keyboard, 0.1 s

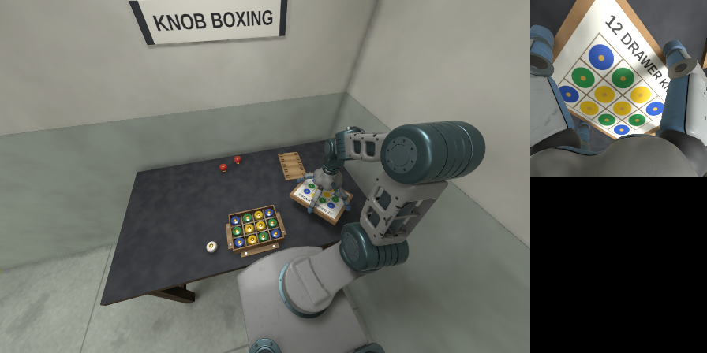R 245 642 427, 4 100 -3, -76 5 64, 160, tips 0 -114 144, 94 0 157, 0 115 143, -91 0 158. Base. Camera 741, 0 77 64, 100 0 0

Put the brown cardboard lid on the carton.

> a10 s2 e4
